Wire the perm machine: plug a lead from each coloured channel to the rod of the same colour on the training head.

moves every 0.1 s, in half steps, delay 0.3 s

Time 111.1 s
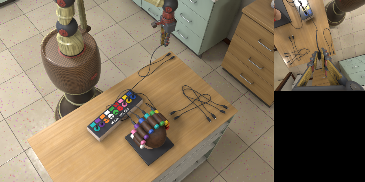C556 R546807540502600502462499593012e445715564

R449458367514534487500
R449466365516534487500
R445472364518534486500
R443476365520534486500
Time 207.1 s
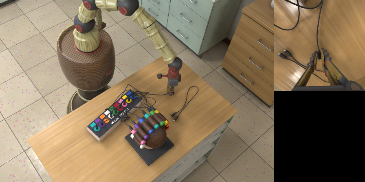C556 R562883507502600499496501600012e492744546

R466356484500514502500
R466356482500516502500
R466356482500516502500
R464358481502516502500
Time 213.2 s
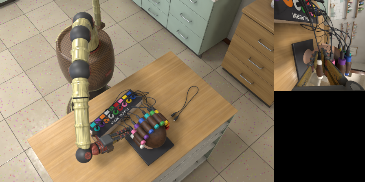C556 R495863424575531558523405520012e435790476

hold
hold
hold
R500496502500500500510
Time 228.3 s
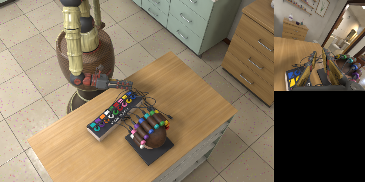C556 R495830483597523505515453413021e429725535

R607526493434428536500
R604540488435430531500
R602552482437434531500
R593570473438436529500
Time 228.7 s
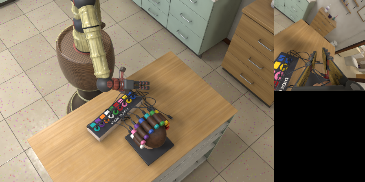C556 R521834483569561539572438468021e444725532

R585584467440440528500
R574600463446444527500
R568610462452448524500
R555620467460452522500
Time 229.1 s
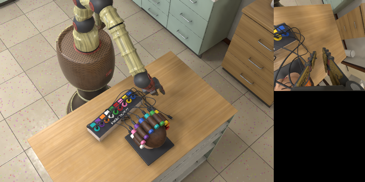C556 R541845478534589531584457532024e464730530

R540622474467458521500
R518602486478474514500
R503572495489488506500
R494534501
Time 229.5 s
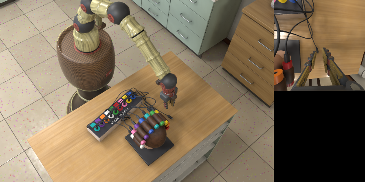C556 R555867470509599508569488571024e484744527

R492510502498500498500
hold
hold
hold
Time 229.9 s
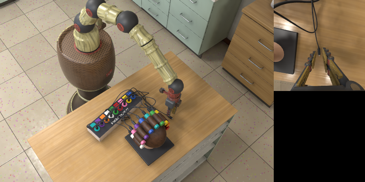C556 R558884468501600499559500580024e492754526

hold
hold
R496496499
hold
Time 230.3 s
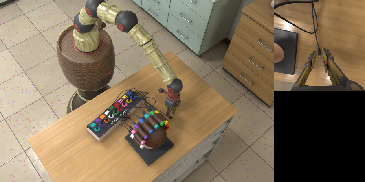C556 R558884469501600499560500580024e492754526

hold
R496498501
hold
hold
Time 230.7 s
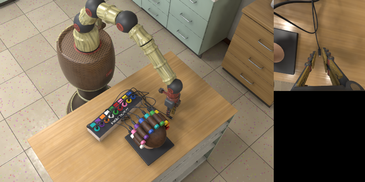C556 R558884468501600499560500580024e491753526

R496514503500498500500
R495532505500496500500
R495538505500496500500
R498524500500498500476
R498512500
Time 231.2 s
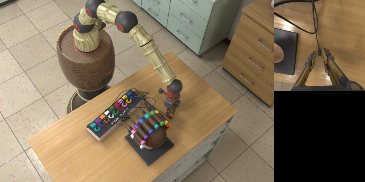C556 R557886468501600499559500581024e492754526

R498506500
Re497528505
hold
hold
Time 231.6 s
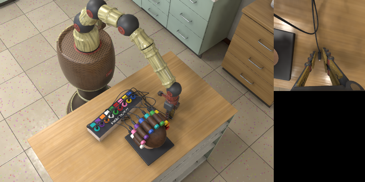C556 R557891469501600499558500581024e493758525

Re500516498
hold
hold
hold
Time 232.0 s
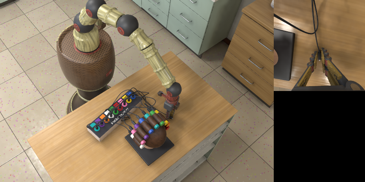C556 R557892469501600499558500581012e493759525

R498468500498500500500
R498436500496500503500
R502392502490502510500
R503372504484504522500
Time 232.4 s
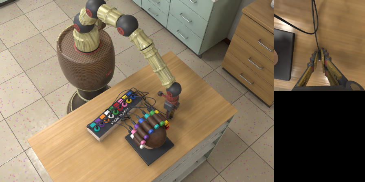C556 R557892469501600499558500581012e492759525

R507358503477506529500
R511358502472508534500
R510360500469508537500
R508358500467510537500
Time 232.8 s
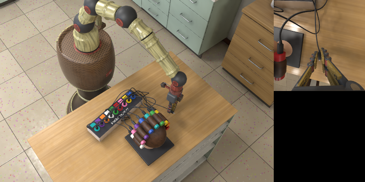C556 R558870469492599491559512580012e491750531

R502358502465510538500
R497358505463510538500
R487358509463508538500
R474362513464508536500
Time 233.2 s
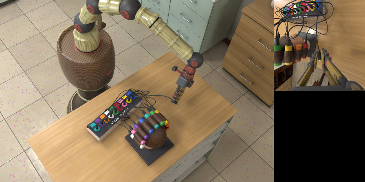C556 R560842469468590472557542571012e496744539

R449368520465508531500
R426388527469508527500
R409446526475508519500
R406514519484508513500
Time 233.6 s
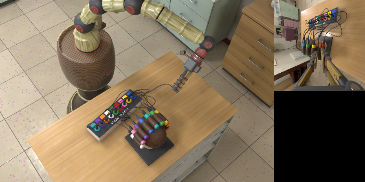C556 R558815471447571454546570554012e501742547

R431584501491508506500
R463620487494506501500
R482640479495504497500
R484638473495504497500
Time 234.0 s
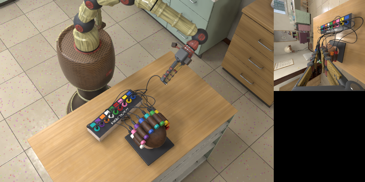C556 R543806476438557446540582541012e493734553

R473624458497502495500
R466608443497502495500
R466574442
R474544452
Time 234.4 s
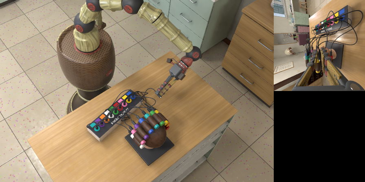C556 R537836471435555447542584536012e498743549

R486514472
R492502491
hold
hold
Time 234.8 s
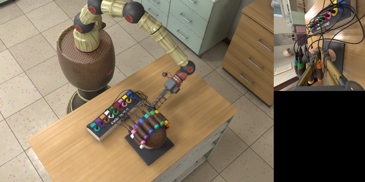C556 R532850460436555447543583535012e500752541

hold
hold
R498498492502498502500
R501498485505498503500
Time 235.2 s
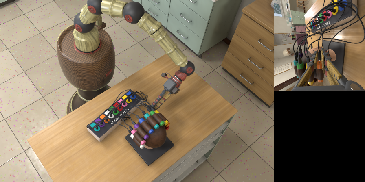C556 R531851460436556446543583535012e500752541

R505498483
R506496487
R506496489
R506496489
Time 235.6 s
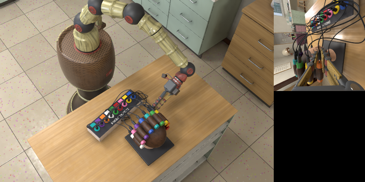C556 R532851458436556447542583537012e500753540

R507496486
R509496486
R509496486
hold
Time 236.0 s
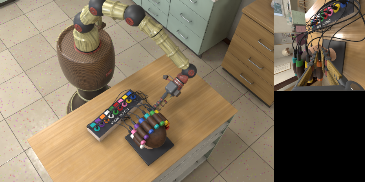C556 R533851457435556448542583537012e502755538

R501496496
R498496500
R496496501
hold
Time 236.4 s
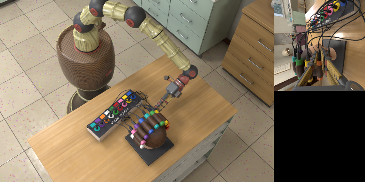C556 R534851456435555449542583537012e503756537

Re496514503
hold
hold
hold
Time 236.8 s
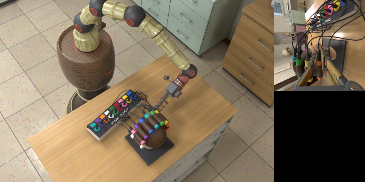C556 R534851456436556448542583537012e502755538

R500496498
R503496495
R501496496
R500496498500498498510
R498496500498498498509
